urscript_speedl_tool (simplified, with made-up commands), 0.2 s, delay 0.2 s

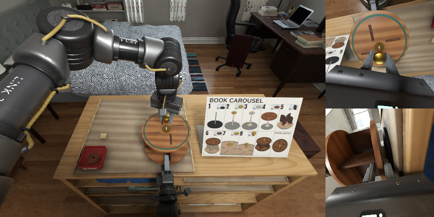R 17 689 328, -2 0 100, 0 100 0, 24. L 14 500 414, 0 100 0, -93 0 37, 31. Camera 735, 0 73 69, 100 0 0

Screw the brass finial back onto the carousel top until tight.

right: speedl(in_tool([0.000, 0.000, 0.000, 0.00, 0.00, 0.00]), a=5)
right: rq_move(200)
left: speedl(in_tool([0.000, 0.000, 0.000, 0.00, 0.00, 0.00]), a=5)
left: rq_move(255)
